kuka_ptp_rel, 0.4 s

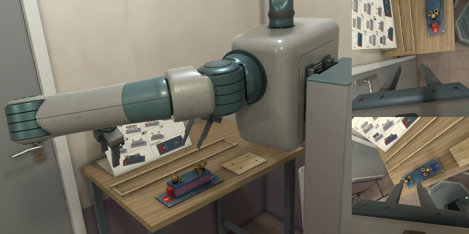R joints 51 31 -73 140 -139 100 143, 455 -59 211, 36 21 -91, -69 -59 -41, 46. L joints 88 52 -106 122 -124 56 -20, 602 205 230, 41 -23 -88, -88 13 -45, 66. Torso joints 896. Base. Camera -473 940 864, 66 -66 -37, -73 -68 -9

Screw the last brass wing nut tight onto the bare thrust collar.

END
